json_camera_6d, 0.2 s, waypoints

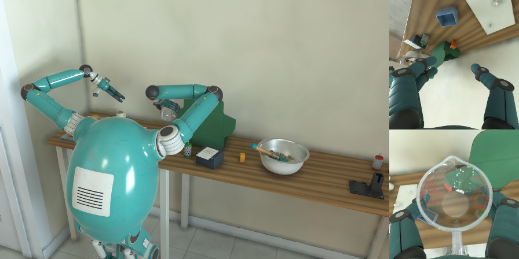R -146 -119 1902, 26 27 93, 93 19 -31, 94, tips 0 -56 146, 12 56 147, -12 54 147. L -427 -183 1956, 68 56 47, -39 -26 88, 65, tips 0 41 146, 12 -41 147, -12 -40 146. Base. Camera 1027, 3 -89 -45
{"right": {"position": [-0.146, -0.119, 1.902], "rotation": [0.258, -0.945, 0.203, 0.931, 0.187, -0.313], "gripper": 0.094, "thumb": [0.000, -0.056, 0.146], "index": [0.012, 0.056, 0.147], "middle": [-0.012, 0.054, 0.147]}, "left": {"position": [-0.427, -0.183, 1.956], "rotation": [-0.621, 0.783, -0.040, -0.388, -0.262, 0.884], "gripper": 0.065, "thumb": [0.000, 0.041, 0.146], "index": [0.012, -0.041, 0.147], "middle": [-0.012, -0.040, 0.146]}, "base": [0.000, 0.000, 0.000]}

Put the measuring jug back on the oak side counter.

{"right": {"position": [-0.193, -0.121, 1.925], "rotation": [0.275, -0.939, 0.207, 0.924, 0.199, -0.327], "gripper": 0.079, "thumb": [0.000, -0.020, 0.142], "index": [0.012, 0.028, 0.146], "middle": [-0.012, 0.025, 0.145]}, "left": {"position": [-0.427, -0.183, 1.956], "rotation": [-0.615, 0.787, -0.050, -0.393, -0.251, 0.885], "gripper": 0.065, "thumb": [0.000, 0.041, 0.146], "index": [0.012, -0.041, 0.147], "middle": [-0.012, -0.040, 0.146]}, "base": [0.000, 0.000, 0.000]}
